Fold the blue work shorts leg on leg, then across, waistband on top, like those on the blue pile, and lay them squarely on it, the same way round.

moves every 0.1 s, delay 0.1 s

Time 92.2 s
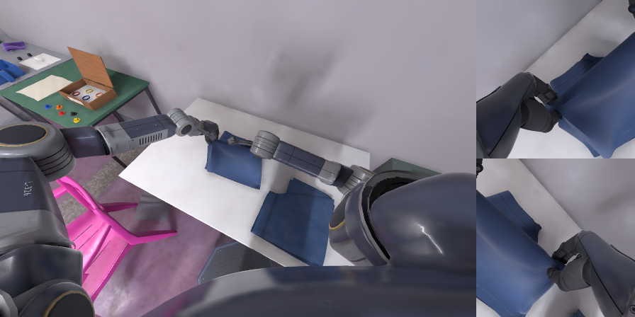C556 R519641347500600500520500598003t517541623i521560626m505559625r487554622l472555609e586608296 L469641366500600501451501413001t517456622i520440626m504441625r487445622l472444609e403562292 E485556

Re500500501
hold
Lt502477488
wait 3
R500499499
R500496499 L500496498e500496500
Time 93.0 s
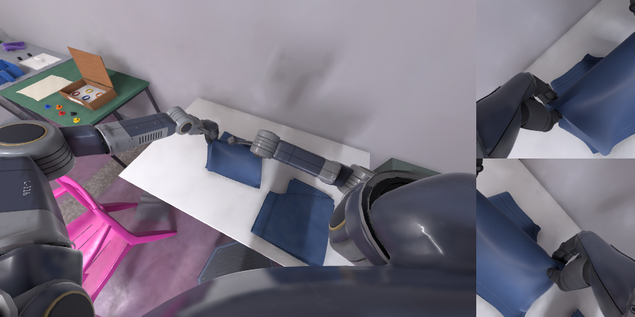C556 R519640347500600500520500598003t517541623i521560626m504559625r487553621l472555609e586607296 L469641366499600500451500413001t517456622i520439626m504440625r487445622l472444609e403562292 E485556

R500491499e500491501 L500490498e501490501
R500484499e500483499 L500484499e501485501
R500479499e500478499 L499479499e501481500
R500476498e500477501 L499476498e500479500
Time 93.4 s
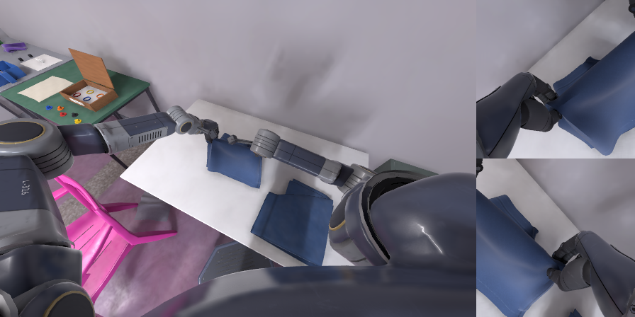C556 R519640347500600500520500598003t517541623i521560626m504559625r487553621l472555609e586607296 L469640366499600500451500413001t517456622i520439626m504440625r487445622l472444609e403561292 E485556

R500472498e500476503 L499471498e499476500
R500472499e499477503 L500472499e500477500
R500476499e500478501 L500476499e501479500
R500477499e500478501 L500477499e501479500
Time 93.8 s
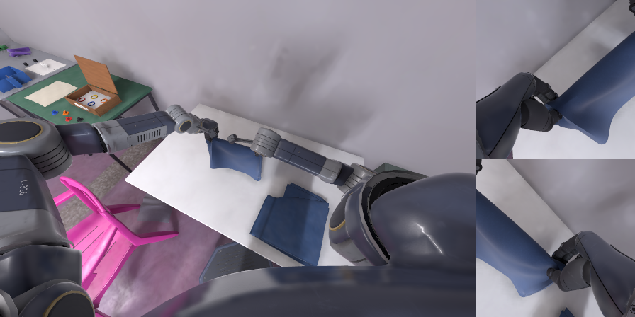C556 R519639347500600500521500598003t517541623i521560626m504559625r487553621l472555609e586607297 L469639366499600500451500413001t517456622i520439626m504440625r487445622l472444609e403560292 E485556

R500478498e500479501 L500478498e500480500
R500480498e500480500 L500480498e501481500
R500479499e500479501 L499479498e501481500
R500478499e500479501 L499478499e501481500
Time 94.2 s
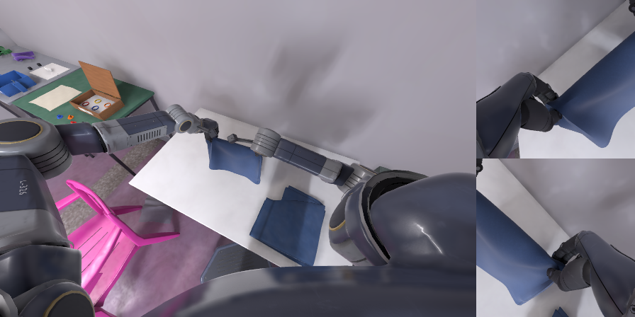C556 R519639347500600500521500598003t517541623i521560626m504559625r487553621l472555609e586607297 L469639366499600500451500413001t517456622i520439626m504440625r487445622l472444609e403560292 E485556

R500478498e499479501 L500478499e501480500
R500479498e500479501 L500479499m501509496e501480501
R500480499e500480500 L500480498e501481500
R500479499e499479500 L499479498e500481500
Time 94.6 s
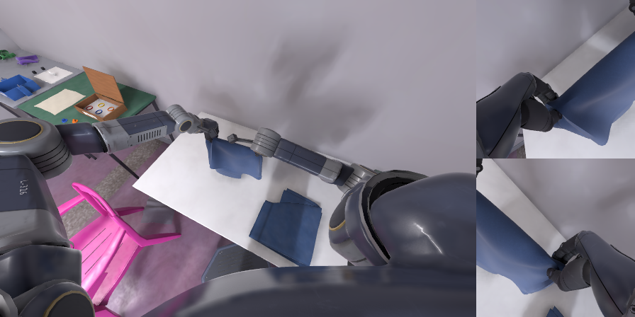C556 R519639347500600500521500598003t517541623i521560626m504559625r487553621l472555609e586607297 L469639366499600500451500413001t517456622i520439626m504440625r487446622l472444609e403560292 E485556

R500480498e500479500 L499480498e501481500
R499485498e500481499 L500484499e502484501
R500492499e500488499 L500491499e502491501
Re500496500
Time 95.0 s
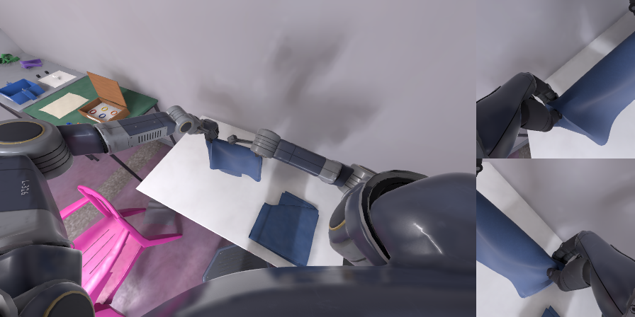C556 R519640347500600500520500598003t517541623i521560626m504559625r487553621l472555609e586607296 L470640366499600500451500413001t517456622i520439626m504440625r487446622l472444609e403561292 E485556

hold
hold
hold
hold
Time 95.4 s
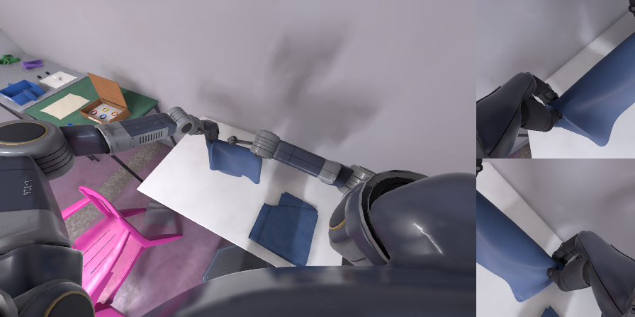C556 R519641347500600500521500598003t517541623i521560626m504559625r487553621l472555609e586608296 L469641366499600500451500413001t517456622i520439626m504440625r487446622l472444609e404561292 E485556

R500498498
hold
hold
hold
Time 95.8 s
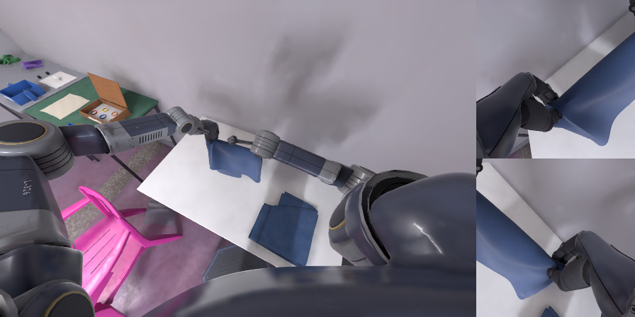C556 R519641347500600500521500598003t517541623i521560626m504559625r487553621l472555609e586608296 L469641366499600500451500413001t517456622i520439626m504440625r487446622l472444609e404561292 E485556

hold
hold
hold
hold
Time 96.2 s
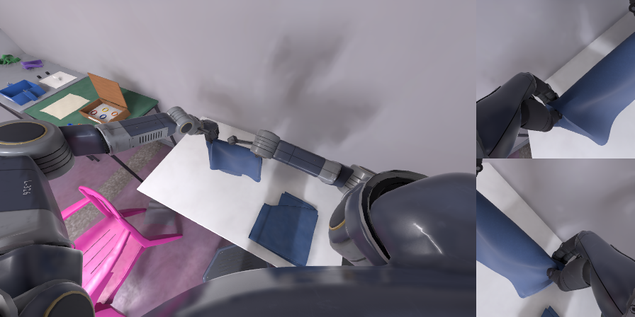C556 R519641347500600500521500598003t517541623i521560626m504559625r487553621l472555609e586607296 L469641366499600500451500413001t517456622i520439626m504440625r487446622l472444609e404561292 E485556

hold
hold
hold
hold
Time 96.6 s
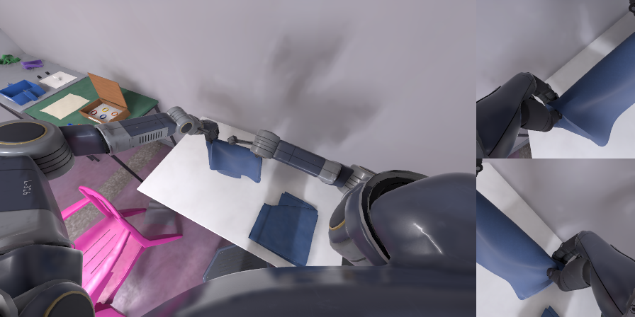C556 R519641347500600500521500598003t517541623i521560626m504559625r487553621l472555609e586608296 L469641366499600500451500413001t517456622i520439626m504440625r487446622l472444609e404561292 E485556

hold
hold
hold
hold
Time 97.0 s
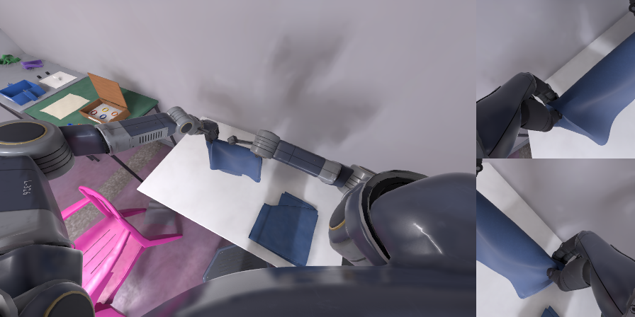C556 R519641347500600500521500598003t517541623i521560626m504559625r487553621l472555609e586607296 L469641366499600500451500413001t517456622i520439626m504440625r487446622l472444609e404561292 E485556

hold
hold
hold
hold
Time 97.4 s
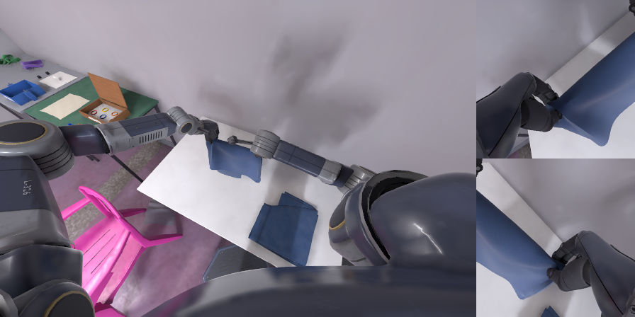C556 R519641347500600500521500598003t517541623i521560626m504559625r487553621l472555609e586607296 L469641366499600500451500413001t517456622i520439626m504440625r487446622l472444609e404561292 E485556

hold
hold
B497498501
B491493503
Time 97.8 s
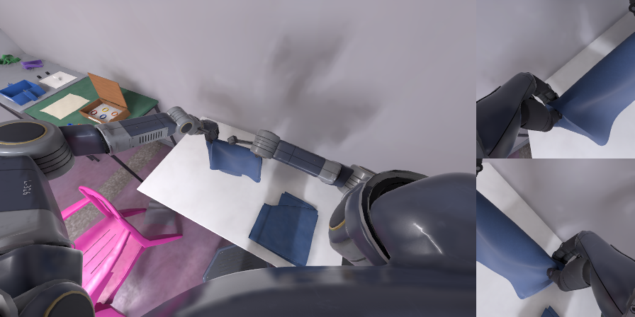C556 R519641347500600500521500598003t517541623i521560626m504559625r487553621l472555609e586607296 L469641366499600500451500413001t517456622i520439626m504440625r487446622l472444609e404561292 E485556

B483487506
B475482508
B467477510
R504498496500500501500 B461472512
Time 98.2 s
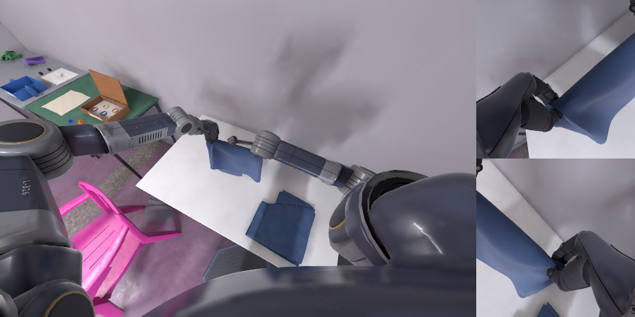C556 R520641346501600500521500598003t517541623i521560626m504559625r487553621l472555609e588607294 L470641365500600500451500413001t517456622i520439626m504440625r487446622l472444609e405561290 E485556

B457468514
B453465516
B450463517
B447461517
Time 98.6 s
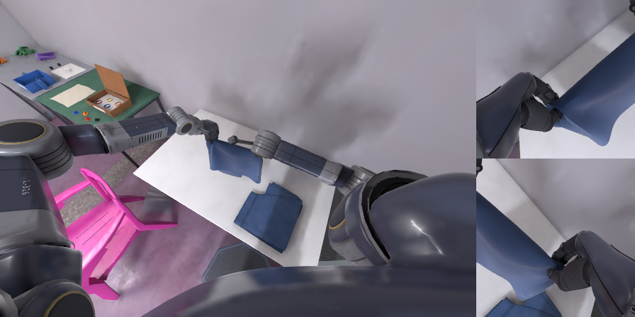C556 R519640347500600500521500598003t517541623i521560626m504559625r487553621l472555609e587608296 L470641366499600500451500413001t517456622i520439626m504440625r487446622l472444609e404561292 E485556

B446460517
B446460518
B447461518
B449463516
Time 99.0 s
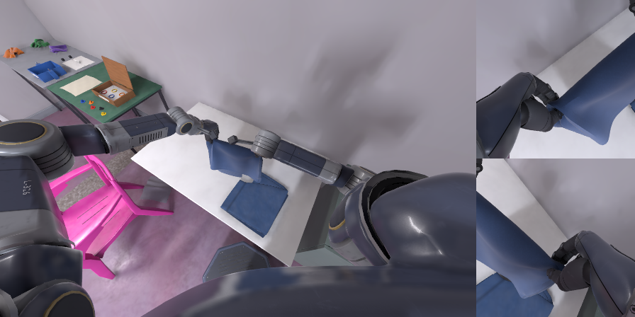C556 R519640347500600500521500598003t517541623i521560626m504559625r487553621l472555609e587608296 L469641366499600500451500413001t517456622i520439626m504440625r487446622l472444609e404561292 E485556

B453465515
B458469514
B463473513
B468477510
